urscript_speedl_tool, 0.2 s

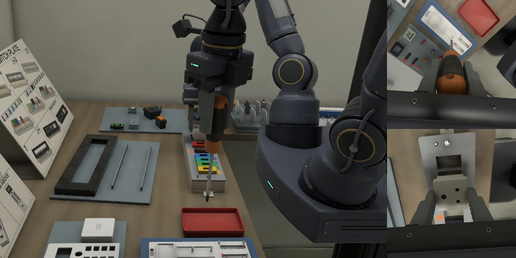R 52 443 1087, 0 100 0, 99 0 11, 46. L 54 249 626, 0 100 1, 73 -1 69, 33. Base. Camera 529, 3 38 92, 100 -7 0

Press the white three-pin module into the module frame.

speedl(in_tool([0.003, 0.000, 0.002, 0.00, 0.00, 0.00]), a=5) # right
rq_move(172) # right
speedl(in_tool([-0.001, 0.001, -0.001, 0.00, 0.00, 0.00]), a=5) # left
rq_move(255) # left
set_base([0.000, 0.000, 0.00])
